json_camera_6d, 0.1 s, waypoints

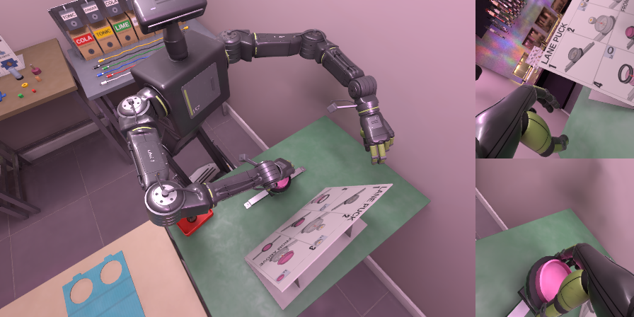R 148 74 899, 6 55 83, 60 -68 41, 96, tips 14 -10 124, 21 102 125, 4 102 126, -13 98 122, -28 97 106. L 449 -13 782, 36 71 61, -1 -65 76, 50, tips 15 -14 124, 24 -78 125, 6 -79 126, -10 -40 66, -21 -39 59. Base. Camera 870, -6 -55 -83
{"right": {"position": [0.148, 0.074, 0.899], "rotation": [-0.796, -0.475, 0.374, 0.602, -0.684, 0.413], "gripper": 0.096, "thumb": [0.014, -0.010, 0.124], "index": [0.021, 0.102, 0.125], "middle": [0.004, 0.102, 0.126], "ring": [-0.013, 0.098, 0.122], "little": [-0.028, 0.097, 0.106]}, "left": {"position": [0.449, -0.013, 0.782], "rotation": [-0.935, 0.274, 0.227, -0.006, -0.649, 0.761], "gripper": 0.050, "thumb": [0.015, -0.014, 0.124], "index": [0.024, -0.078, 0.125], "middle": [0.006, -0.079, 0.126], "ring": [-0.010, -0.040, 0.066], "little": [-0.021, -0.039, 0.059]}, "base": [0.000, 0.000, 0.000]}

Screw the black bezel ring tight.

{"right": {"position": [0.148, 0.077, 0.902], "rotation": [-0.515, -0.693, 0.504, 0.855, -0.457, 0.246], "gripper": 0.083, "thumb": [0.017, 0.034, 0.126], "index": [0.020, 0.080, 0.129], "middle": [0.004, 0.090, 0.125], "ring": [-0.012, 0.095, 0.123], "little": [-0.028, 0.097, 0.106]}, "left": {"position": [0.449, -0.013, 0.782], "rotation": [-0.935, 0.263, 0.238, 0.008, -0.655, 0.755], "gripper": 0.050, "thumb": [0.015, -0.014, 0.124], "index": [0.024, -0.079, 0.125], "middle": [0.006, -0.079, 0.125], "ring": [-0.010, -0.040, 0.066], "little": [-0.021, -0.039, 0.059]}, "base": [0.000, 0.000, 0.000]}
